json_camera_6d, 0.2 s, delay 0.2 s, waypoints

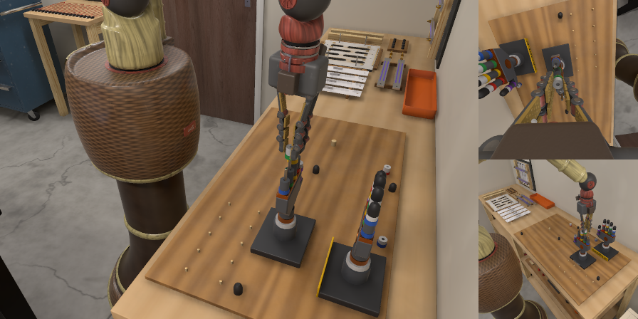R 102 -30 724, 1 81 59, -85 -31 43, 17. Base. Camera 693, 0 -81 -58
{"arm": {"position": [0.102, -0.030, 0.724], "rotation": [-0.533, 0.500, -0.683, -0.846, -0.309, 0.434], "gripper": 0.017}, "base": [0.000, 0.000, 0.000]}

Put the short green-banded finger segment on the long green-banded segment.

{"arm": {"position": [0.102, -0.027, 0.726], "rotation": [-0.538, 0.496, -0.682, -0.843, -0.311, 0.439], "gripper": 0.015}, "base": [0.001, 0.000, 0.000]}
